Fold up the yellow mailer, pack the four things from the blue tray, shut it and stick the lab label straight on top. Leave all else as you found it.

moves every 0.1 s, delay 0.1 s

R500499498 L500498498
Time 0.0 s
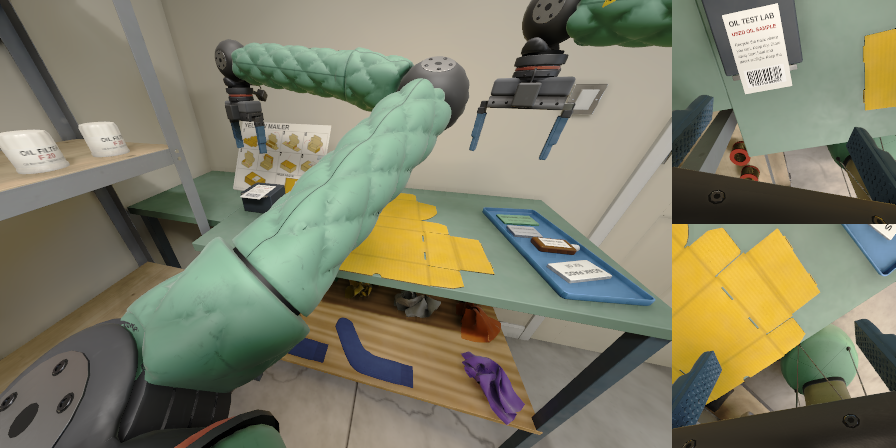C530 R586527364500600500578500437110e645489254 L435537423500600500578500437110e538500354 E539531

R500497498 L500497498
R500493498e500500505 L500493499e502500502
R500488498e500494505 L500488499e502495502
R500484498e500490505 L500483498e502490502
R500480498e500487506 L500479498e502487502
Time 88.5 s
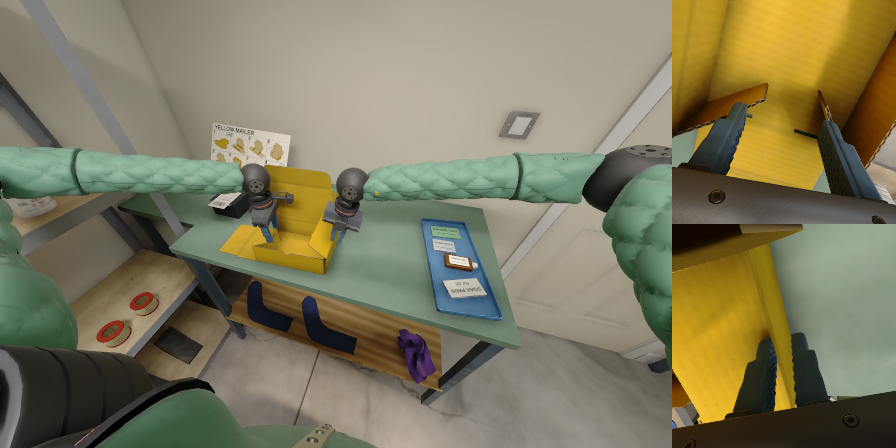C541 R499628375480598505595521476024e625546328 L445633387506600502486503401059e335542329 E517541

hold
hold
R500500499501500501500
R498508499501500503500
R495515500501500505500
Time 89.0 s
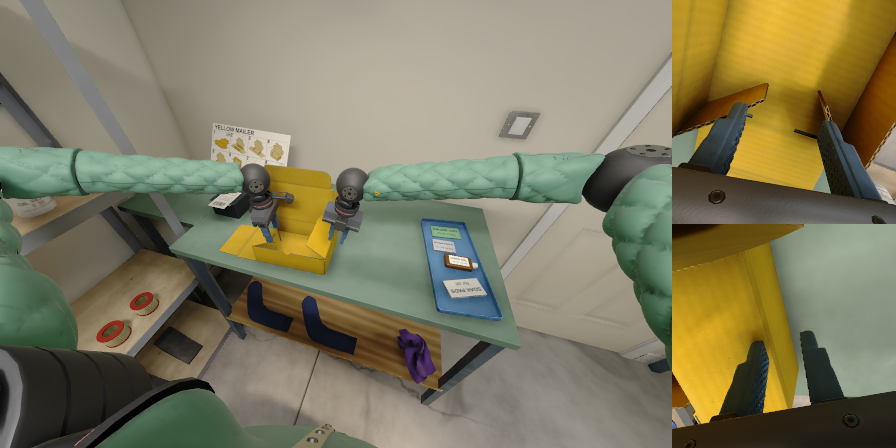C541 R499628375480598505595521476028e625546328 L445633387506600502486503401059e335542329 E517541

R492515500500500502500
R489517501499500496500
R488518504501500491500
R490518506504500487500
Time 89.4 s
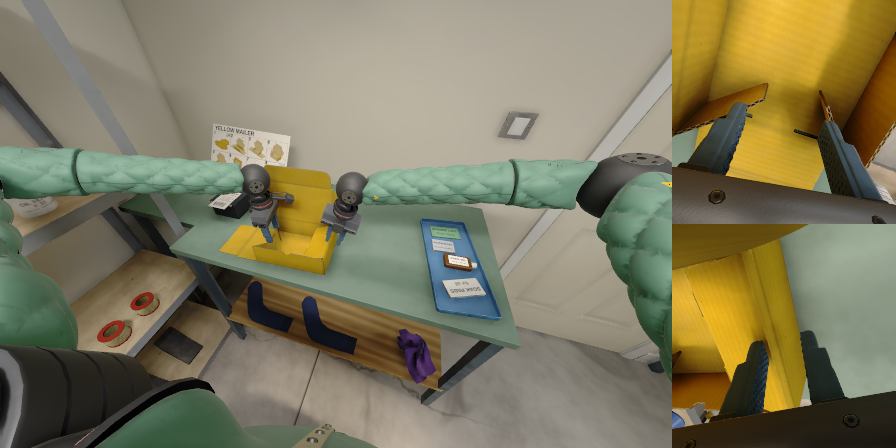C541 R495630376477597506594524477029e622549330 L444633388505600503487503401059e334542330 E517541

R496511506508501485500
R501508505511502485500e468480513
R503509505515502487500e470482511
R503511505519502488500
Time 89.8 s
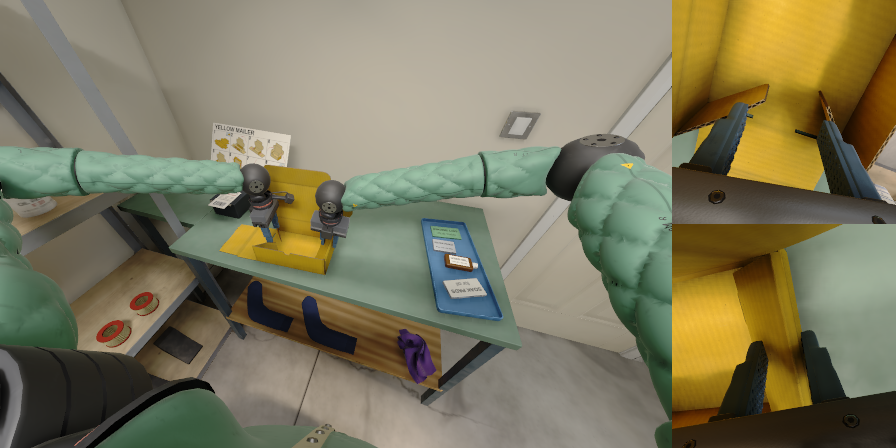C541 R493637378497599517597507477028e610542335 L445633387506600503486503401058e335542329 E517541

R503513503520501491500
R502512502517500494500
R501507500510500497500
hold
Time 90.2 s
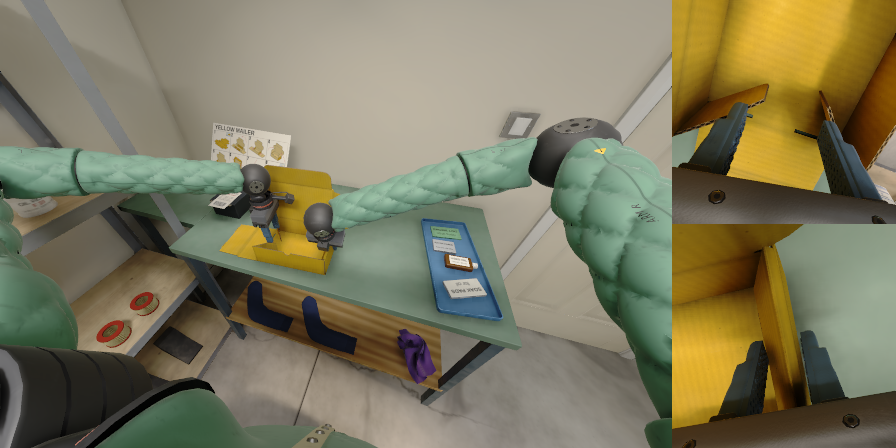C541 R494642380510590542597500476028e601538338 L445633387506600503487503401058e335542329 E517541

hold
R504501499502500499479
R507503498504500499500 L499506498
R506503498
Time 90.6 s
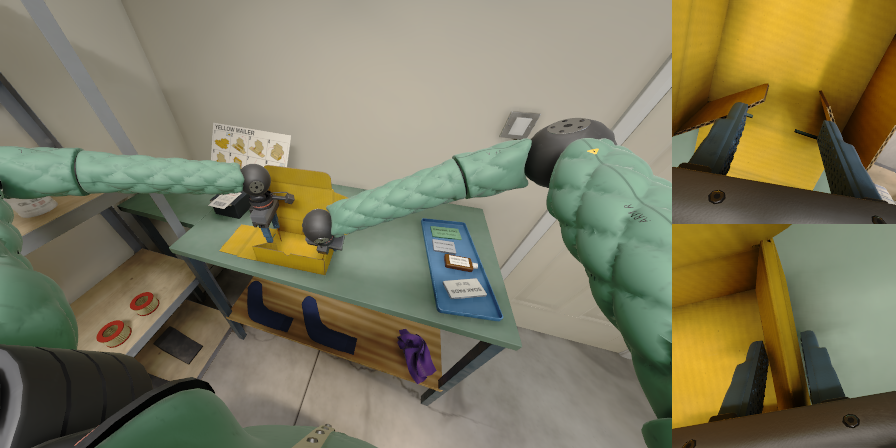C541 R494643380511588546597500476028e600538339 L445633387506600503487503401059e335542329 E517541

R504503498 L498502498
R503505499 L494482499499495501500
R503509499 L489463500498487501500
R502512499 L481467500497476500500
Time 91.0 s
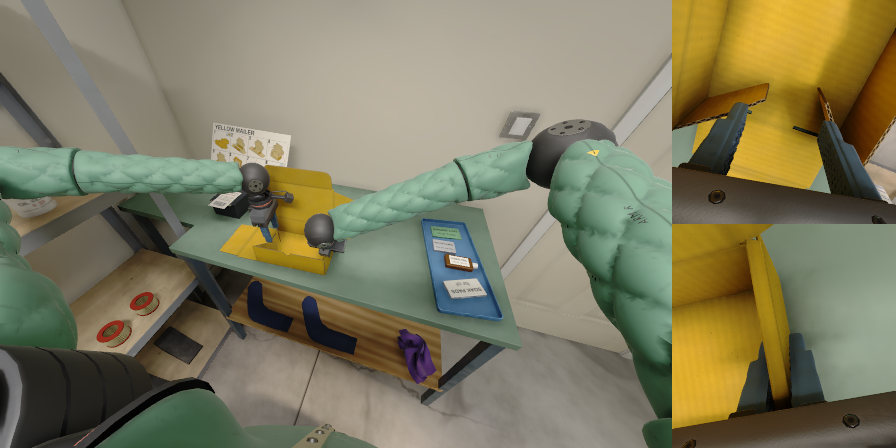C541 R495644380511587549597501476010e600539338 L444630387505600502490503401059e334542327 E517541

R502514499500500500496 L474482501496467500500
R501516500 L470493502496463500500e489504483
R501517500 L472496503497465500500
R502519500502499499504 L483497502498478500500
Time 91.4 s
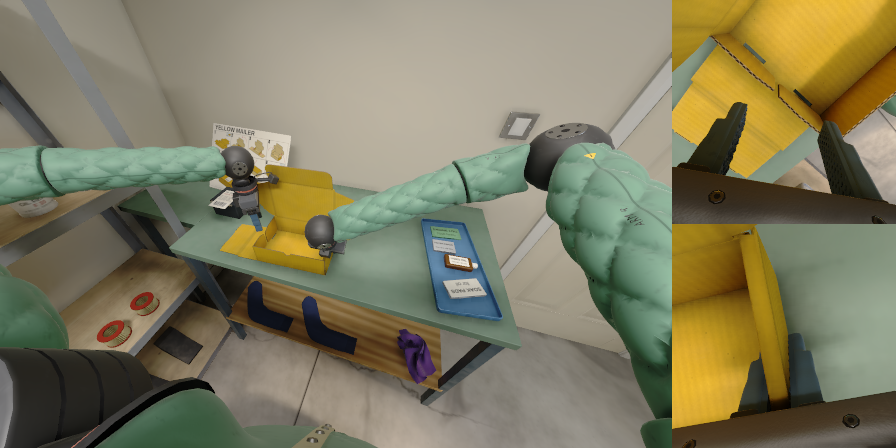C541 R496646380512587547597500475009e601541339 L433621388505600499534498406059e328543319 E517541

R502521501 L495499500
hold
R503519502504499499500
hold
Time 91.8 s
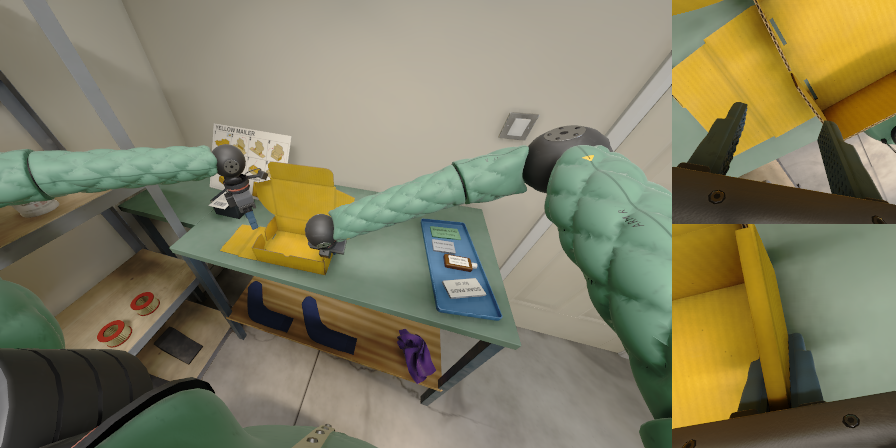C541 R496647380512589545597500475009e601542340 L429621390506600499552496415059e326544317 E517541

hold
hold
hold
hold
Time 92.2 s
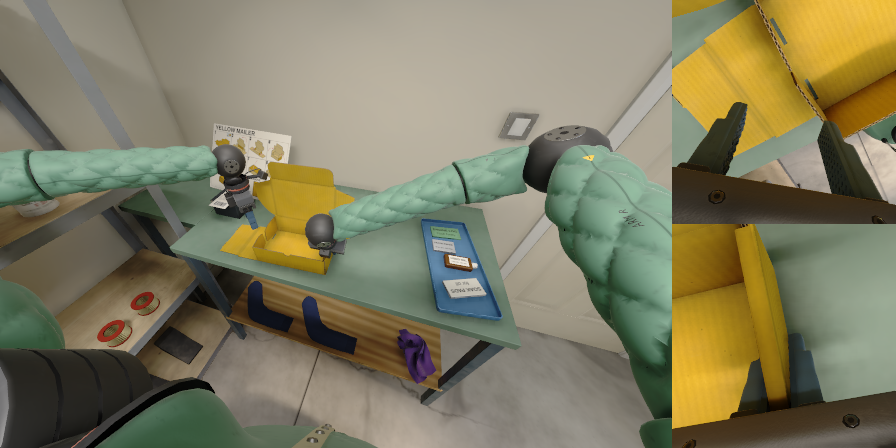C541 R496647380512589544597500475009e601541340 L429621390506600499552496414059e326544317 E517541

hold
R501509502 L508501497499484500517
R504502500 L516503496498469500500
R518500496 L519504495498464501500e509495515
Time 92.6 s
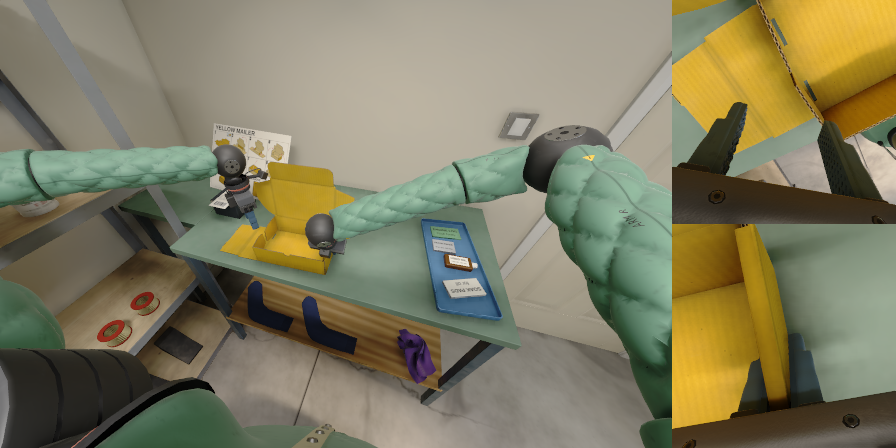C541 R496647380511589544597500475009e601541339 L430621389506600498560495420060e327544317 E517541

R535501492 L518504494499464501500e510494515
R543501489 L515509495499467501500e510496515
R544502489 L509515498499473500500
R543503489 L501520503499484500500
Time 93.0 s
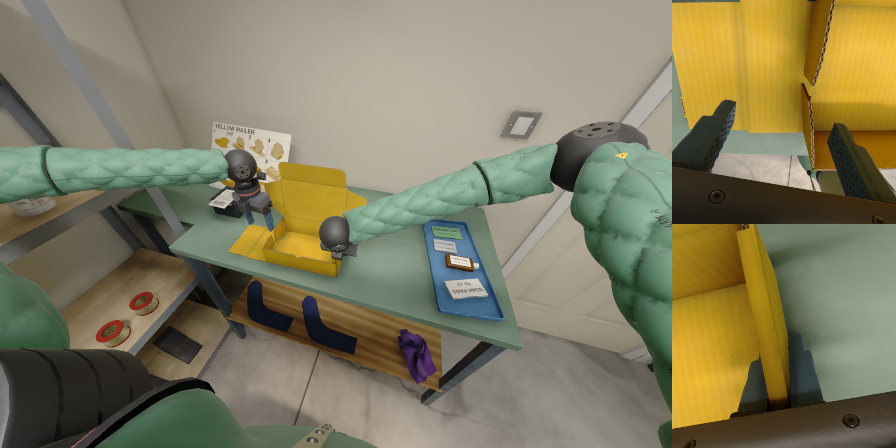C541 R507646376511588546597500475009e612538334 L437625387505600499592495461076e330542321 E517541

R539504490e528498486 L495523505499493500500
R526507494e516502492 L493523506
R510510499e502509500 L492520505
Re494508504 L496512503
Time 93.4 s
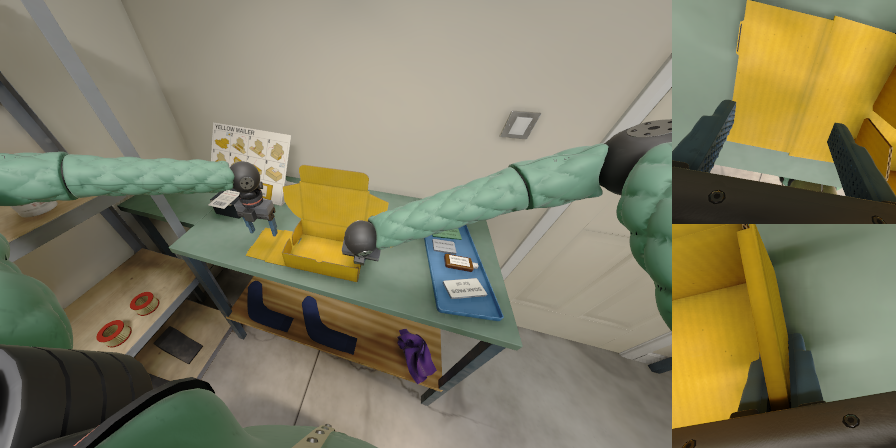C541 R521646373511588545597501475009e624536328 L436635389505600498597494476076e331544324 E517541

hold
hold
hold
R503510500 L498514502501501500500
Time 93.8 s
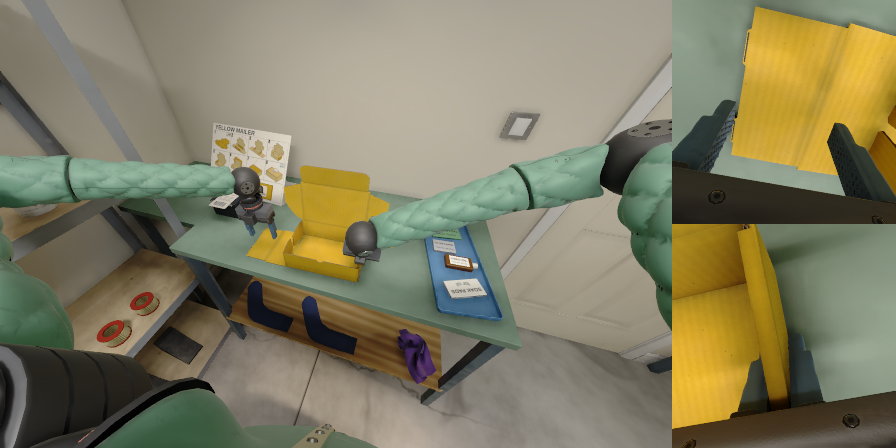C541 R522647373511588545597501475009e624536328 L435639391506600498597494476076e332545325 E517541

R501509500 L496528504
L497525502500501500500
L501514500
L507505497
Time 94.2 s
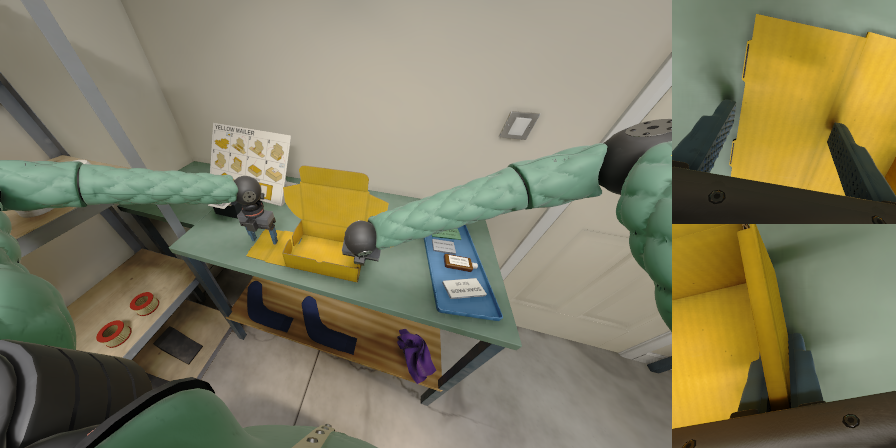C541 R521647373512588545597500475009e623536328 L434647392506600498597494475076e333547326 E517541

L511501496
L510500496
L507498497e506498507
L506493497e502496503
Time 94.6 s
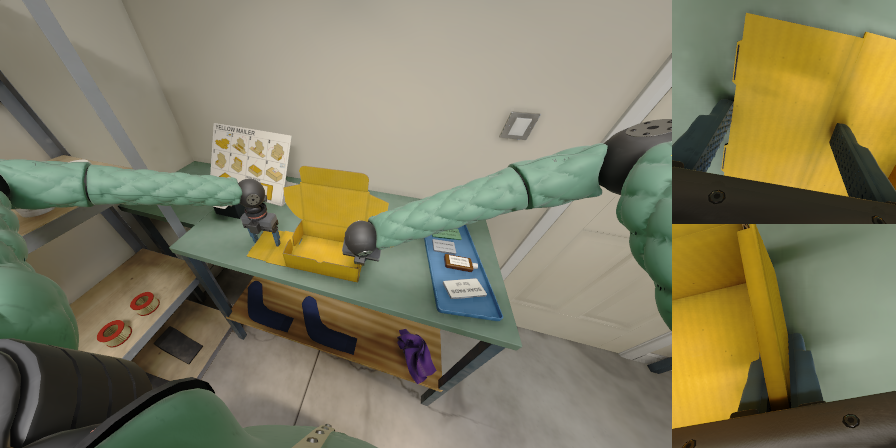C541 R522647373512588545597500475009e623536328 L436649392504600499597496475080e335547329 E517541

L507488497
L508485496499500498506
L509484496
L511484496
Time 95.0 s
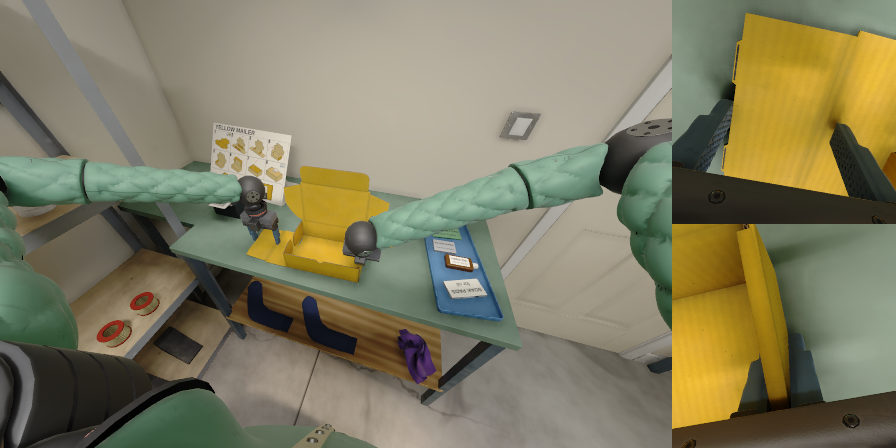C541 R522647373512588545597499475009e624536328 L436645391504600499597496475080e335545328 E517541

L513484495
L515485494
L517487494
R500509501 L519490494
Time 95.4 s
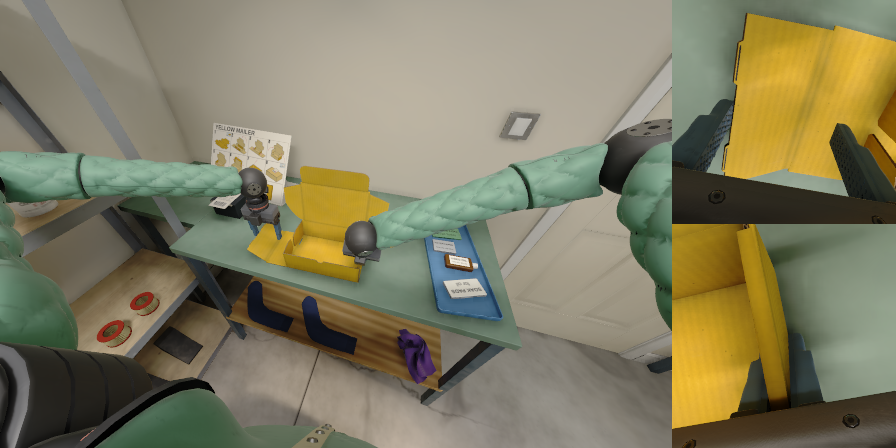C541 R522647373512588545597500475009e624536328 L439638391503600499597497475080e335544329 E517541

L521493493
L521496493e508496510
L521500493
L522503493
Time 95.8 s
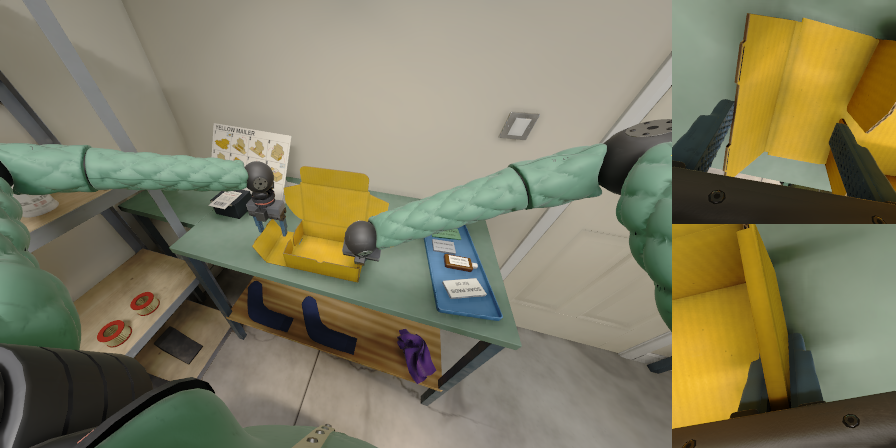C541 R522647373512588545597500475009e623536329 L445633390502600499597498475079e338541333 E517541

L523506493
L522509493
L516511495
L493504501
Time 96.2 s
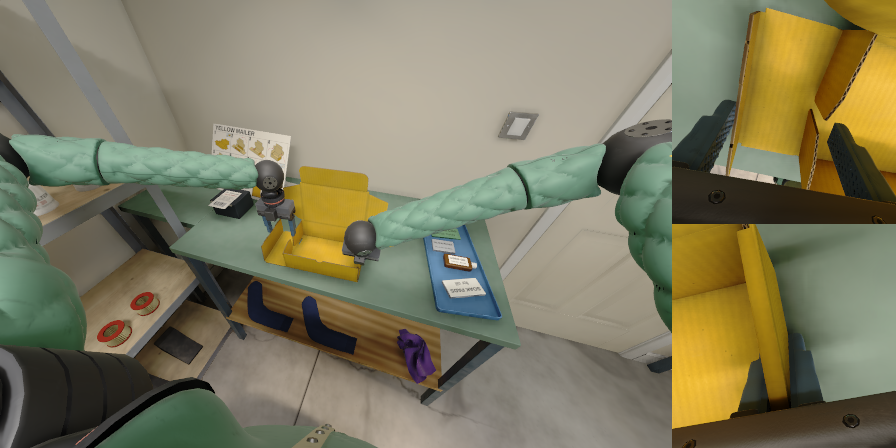C541 R521647374512588545597500475009e623536329 L453631388502600499597498476076e342540339 E517541

L467496507499501496500e477505474
L454492510e471506466
L455488510e477507470
L473490505
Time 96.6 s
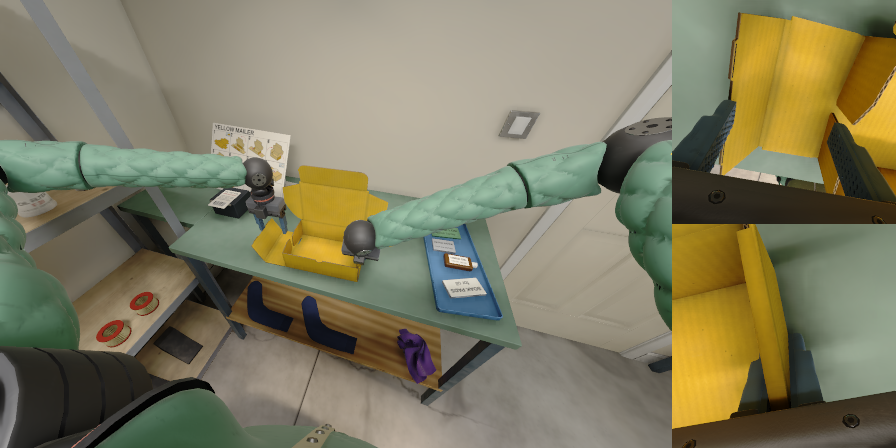C541 R521646373512588545597499475009e622535329 L443630390505600499597495475076e335541329 E517541

hold
hold
hold
hold
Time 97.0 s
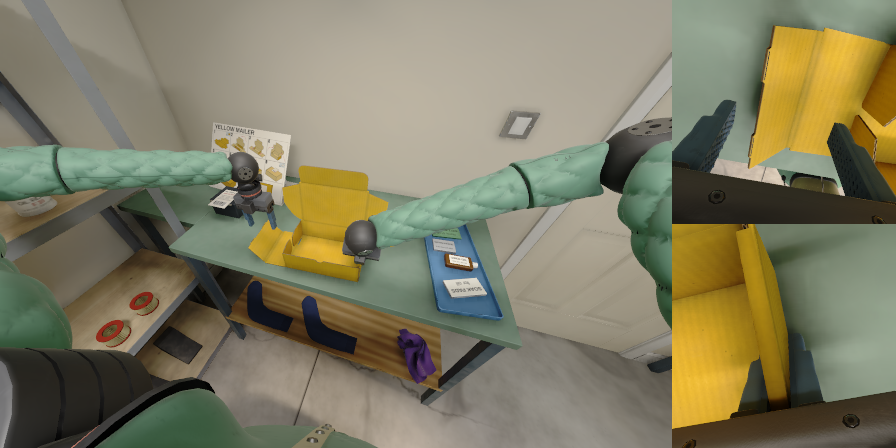C541 R521646373511588545597500476009e623535328 L436627391506600498597494475076e331542324 E517541

hold
L500499499
L500499499
hold
hold
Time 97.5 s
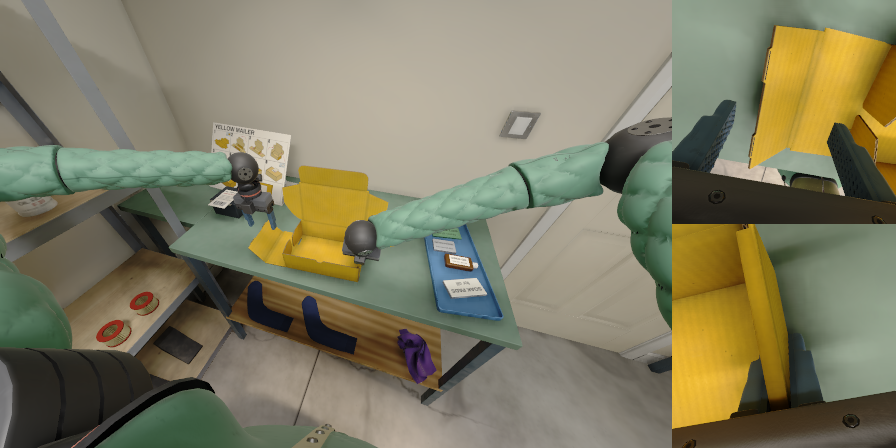C541 R521646373511588545597500476009e623535328 L436628391506600498597494475076e331542324 E517541

L483507502498500491460
L466515505495499481460
L461519504494499476460
L469521504494499475460
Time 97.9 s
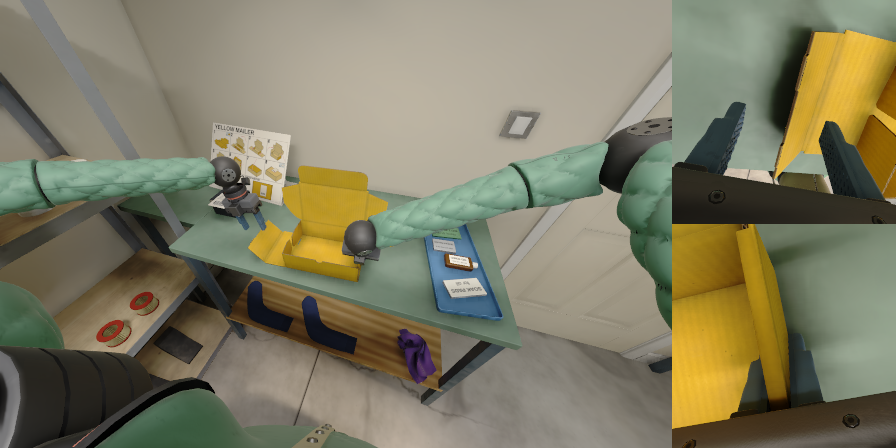C541 R521646373511588545597500476009e623535328 L426632393524597493594475476051e325546315 E517541

L494529500494499476460
L519533495495499477500
L533523492497500483500e509501520
L536510490498500490500
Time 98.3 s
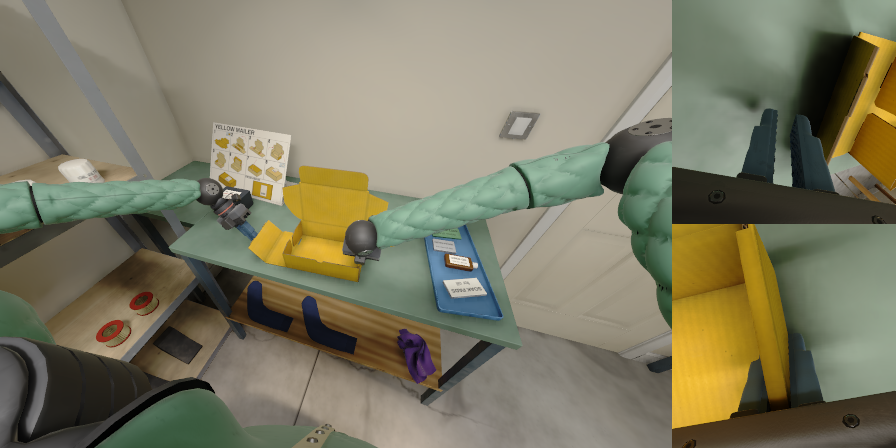C541 R522646373511588545597500476009e624535328 L427645392556582486579442481002e322552309 E517541

L532502491
L523500492
L515492495500500499500
L510485497
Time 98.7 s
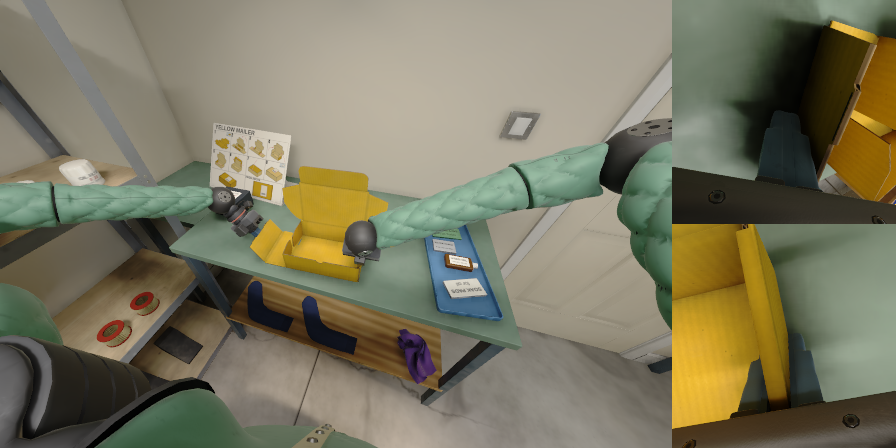C541 R521646373511588545597500476009e623536328 L439647389561578485576437481000e325552314 E517541

L511478497500500500500
L514475496501500503500
L517475495502500509500
L520476494504500514500e512486518
